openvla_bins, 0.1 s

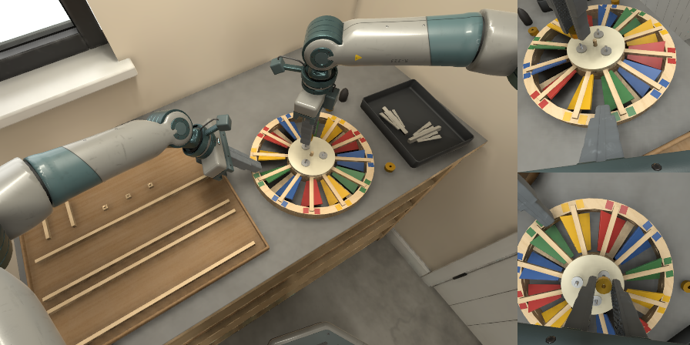R 124 -95 747, 4 51 86, 44 -78 44, 25. L -9 -15 759, 62 26 74, 24 83 -50, 0. Base. Camera 1549, -3 -51 -86

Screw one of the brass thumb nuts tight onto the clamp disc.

128 130 133 128 128 128 0 128 128 128 128 128 128 0 128 128 128
